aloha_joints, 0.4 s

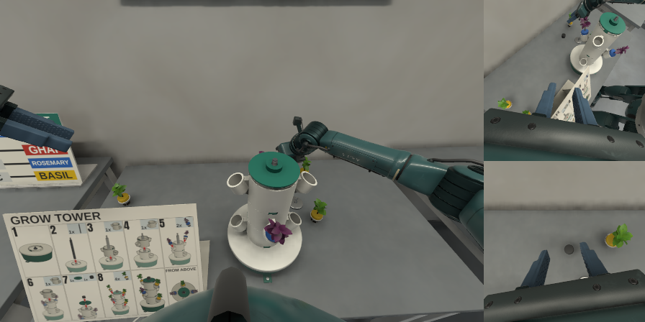R joints 69 36 -79 77 -123 54 32, 648 -187 170, 55 15 -82, 26 -97 0, 53. L joints 73 85 -46 114 122 -79 151, 397 290 443, 30 -60 -74, -89 -46 1, 30. Torso joints 431. Base. Camera 114 -4 627, 75 -4 -66, -5 -100 0
[1.280, 1.484, -0.807, 1.995, 2.126, -1.377, 2.642, 0.27, 1.207, 0.633, -1.387, 1.352, -2.150, 0.940, 0.556, 0.48, 0.431, 0.000, 0.000, 0.000]

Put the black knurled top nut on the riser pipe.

[1.280, 1.484, -0.807, 1.995, 2.127, -1.376, 2.641, 0.27, 1.055, 0.539, -1.415, 1.151, -2.234, 0.730, 0.536, 0.48, 0.431, 0.000, 0.000, 0.000]
